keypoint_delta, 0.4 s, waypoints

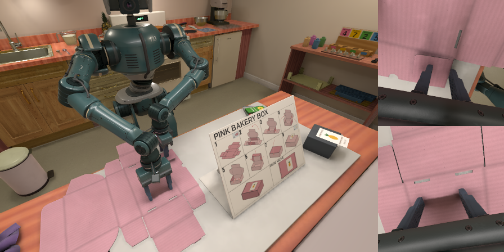R -114 597 378, 13 97 -19, -84 0 -54, 70. L -120 589 571, 0 100 -1, -52 1 85, 34. Base. Camera 1426, -1 61 79, 100 1 0

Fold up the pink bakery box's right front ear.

R498479499497501504504503509 L482450529499499501499499501 B500500500
